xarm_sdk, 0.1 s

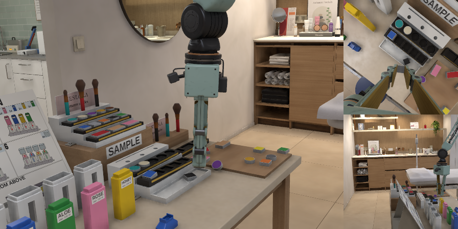R 654 -60 83, 5 5 -100, 50 -86 -2, 27. Camera 93 798 455, 58 -77 -25, -81 -59 -5
arm.set_servo_cartesian([654.2, -59.9, 83.2, -178.8, -3.7, 30.1])
arm.set_gripper_position(129)

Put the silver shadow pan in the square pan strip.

arm.set_servo_cartesian([685.3, -33.9, 88.4, -176.6, -5.1, 15.5])
arm.set_gripper_position(75)
